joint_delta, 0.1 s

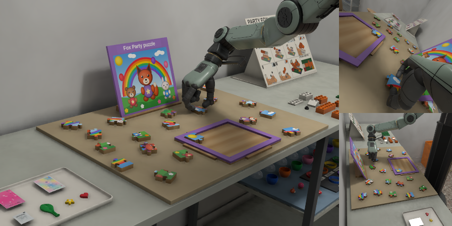R joints 45 40 34 37 -81 -105, 570 -321 20, 0 0 -100, 62 79 0, 20, tips 22 28 129, 23 82 131, 8 52 85, -13 49 76. Torso joints 771. Base. Camera 302 1242 585, 21 -91 -35, -97 -25 6

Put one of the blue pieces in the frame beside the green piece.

R500478564498470530485t501512496i502488495m500500496r500500498 B500500500
